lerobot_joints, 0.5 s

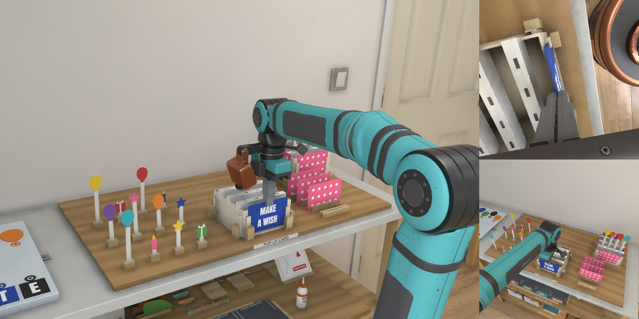R joints 33 -13 112 0 81 -99, 448 -247 106, 0 0 -100, -92 40 0, 1. Base. Camera -136 785 654, 51 -78 -35, -83 -56 4
{"j1.pos": 32.6, "j2.pos": -13.1, "j3.pos": 111.8, "j4.pos": 0.1, "j5.pos": 81.4, "j6.pos": -99.1, "grip.pos": 1, "forward.pos": 0.0, "left.pos": 0.0, "turn_left.pos": 0.0}

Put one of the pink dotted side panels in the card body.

{"j1.pos": 32.8, "j2.pos": -13.0, "j3.pos": 111.2, "j4.pos": 0.1, "j5.pos": 82.0, "j6.pos": -99.3, "grip.pos": 12, "forward.pos": 0.1, "left.pos": 0.1, "turn_left.pos": 0.0}
